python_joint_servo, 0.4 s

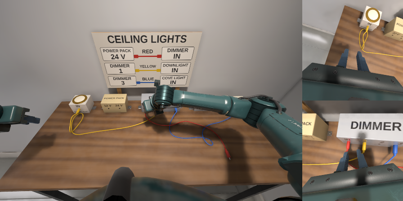R joints 63 36 -77 109 -140 78 64, 520 -107 75, 54 8 -84, 13 -99 -1, 26. L joints 65 81 -65 118 -110 66 34, 473 361 160, 50 -5 -86, -10 -100 0, 26. Torso joints 377. Base. Head -12 42. Camera 111 -17 511, 73 -15 -67, -20 -98 0
right.servo_j([1.104, 0.634, -1.342, 1.899, -2.447, 1.359, 1.119])
right.gripper.move(0.026)
left.servo_j([1.138, 1.409, -1.142, 2.055, -1.913, 1.152, 0.592])
left.gripper.move(0.026)
torso.move(0.377)
base.move(0.000, 0.000, 0.000)
head.move(-0.204, 0.732)

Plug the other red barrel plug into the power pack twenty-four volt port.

right.servo_j([1.105, 0.862, -1.327, 2.034, -2.270, 1.157, 0.764])
